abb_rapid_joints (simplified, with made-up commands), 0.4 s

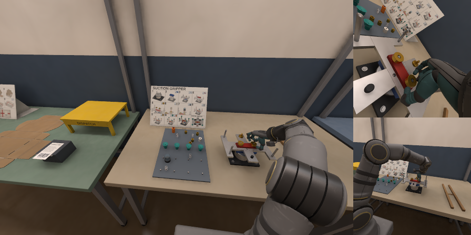R joints 20 17 -17 89 42 60 -75, 495 -186 94, 0 0 -100, 93 36 0, 24, tips 13 14 91, 13 65 92, 6 37 62. Torso joints 400. Base. Camera 27 168 563, 82 9 -57, 11 -99 0
MoveAbsJ [20.5,17.3,-17.2,89.1,42.3,59.6,-74.8], v10, fine, tool0;
g_MoveTo 24.4;
Set_thumb [13.2,13.9,90.8];
Set_index [13.2,65.0,92.0];
Set_middle [5.5,36.9,62.2];
Set_torso [400.2];
Set_base [0.0,0.0,0.0];

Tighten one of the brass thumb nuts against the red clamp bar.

MoveAbsJ [20.6,17.2,-17.3,89.4,42.3,59.5,-74.9], v10, fine, tool0;
g_MoveTo 13.5;
Set_thumb [13.2,19.5,89.8];
Set_index [14.3,57.9,90.5];
Set_middle [5.5,36.9,61.3];
Set_base [-0.1,0.0,0.0];
